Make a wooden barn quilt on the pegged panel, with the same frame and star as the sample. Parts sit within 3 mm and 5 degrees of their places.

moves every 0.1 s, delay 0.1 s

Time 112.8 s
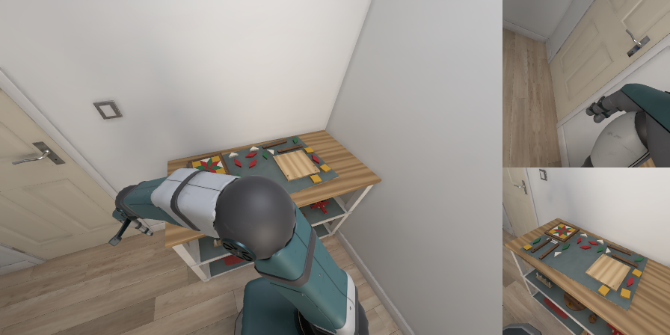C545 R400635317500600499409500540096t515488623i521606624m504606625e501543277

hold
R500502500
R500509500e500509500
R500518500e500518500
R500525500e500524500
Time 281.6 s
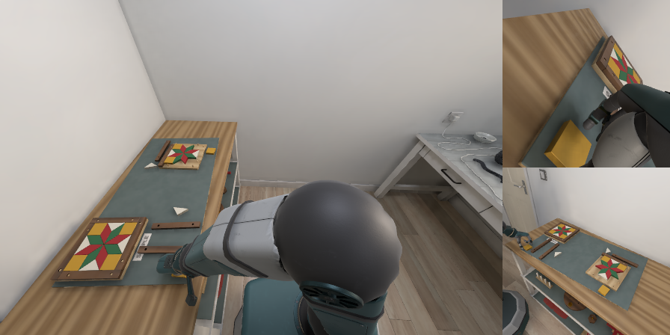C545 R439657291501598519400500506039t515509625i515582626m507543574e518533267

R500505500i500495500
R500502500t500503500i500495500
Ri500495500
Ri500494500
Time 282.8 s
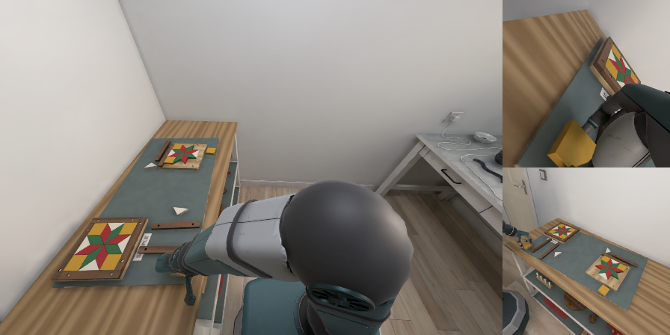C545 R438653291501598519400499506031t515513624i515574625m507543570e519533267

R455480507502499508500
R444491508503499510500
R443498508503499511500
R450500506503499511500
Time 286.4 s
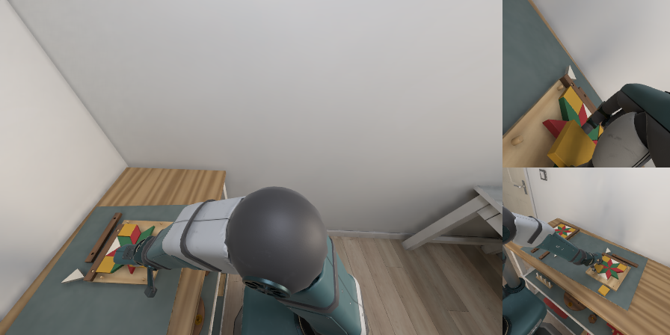C545 R408646295481595523402479503031t515513624i515574626m507543569e506538266

B546500500
B540500500
B533500500
B527500500
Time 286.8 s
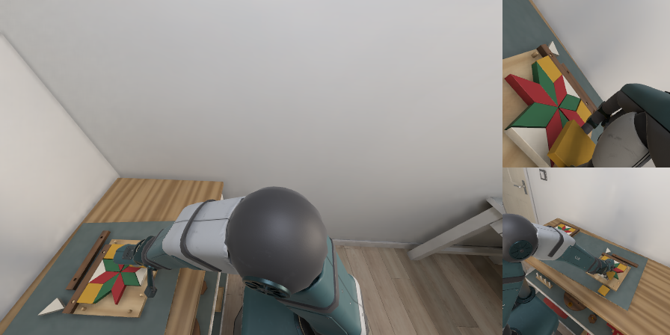C545 R408646295481595523402479503031t515513624i515574626m507543569e506538267

B520500500
B512500500
B505500500
hold
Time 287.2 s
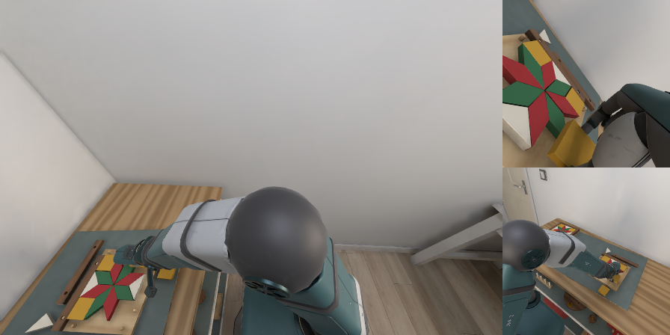C545 R408646295481595523402479503031t515513624i515574626m507543569e506538268

hold
hold
R499504497499500501500
R497507493
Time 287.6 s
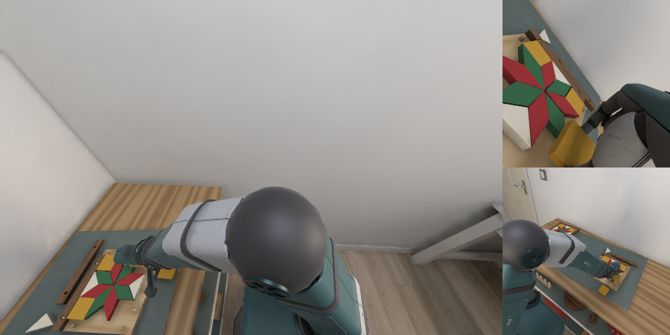C545 R408646295480595523402479503031t515513624i515574626m507543569e506538269

R497507494499500501500
R499505498
hold
hold
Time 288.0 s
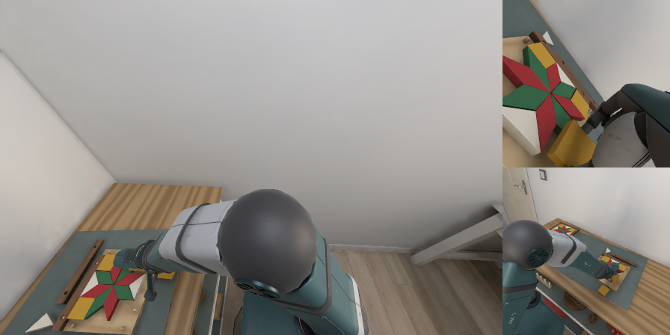C545 R407649293479595522403478504031t515513624i515574626m507543569e504540269

hold
R499501500500500499500
R499504500500500498500
R499509500500500498500
R500511500
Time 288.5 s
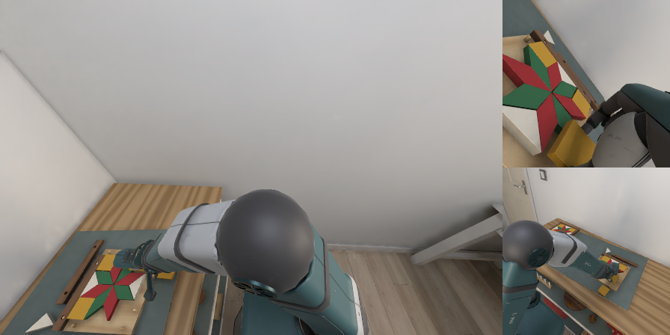C545 R406650293480596522402479504031t515513624i515574626m507543569e503540269

R500510500
R499506499500500500500
R498504499
R498502499
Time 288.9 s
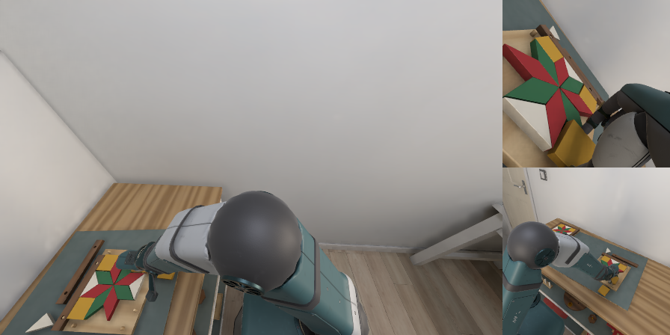C545 R406653293481596521402480503031t515513624i515574626m507543569e500542270

hold
hold
hold
Rt500502500i500498500
Rt500501500i500499500
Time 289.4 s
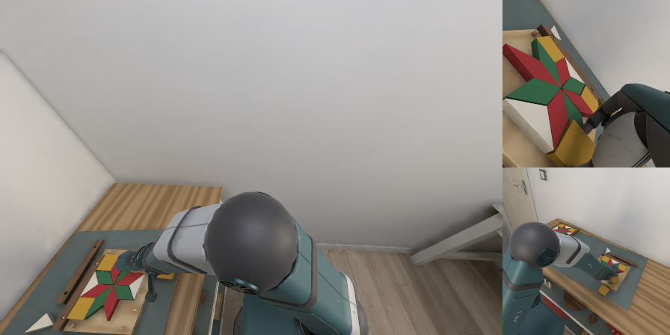C545 R406654293481596521402480503031t515513624i515574626m507543569e500542270

Rt500498500i500502500
R500499500t500496500i500504500
Rt500494500i500510500m500500501
Rt500496500i500508499m500500503
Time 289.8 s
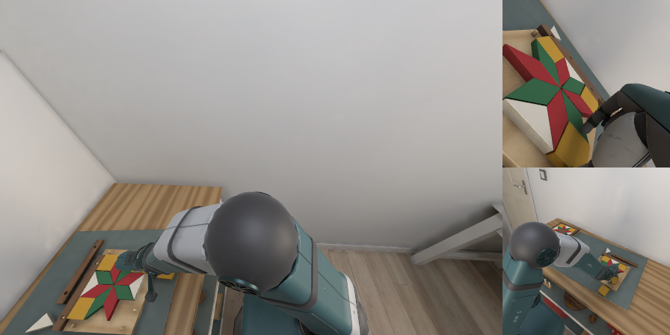C545 R406654293481596521402480503036t515509624i515578626m507543569e500542270

Rt501501500i500505499m500500504
Rm499500504
R500496500i500499500
R500489499t500502500i500499500
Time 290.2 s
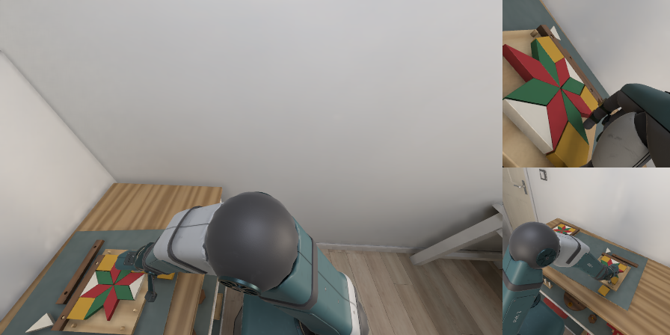C545 R406654293481596521402480503039t515510624i515583625m506543573e500542270

R508483497499500498500
R520481494498500495500
R533486490497500491500
R543496487496500488500
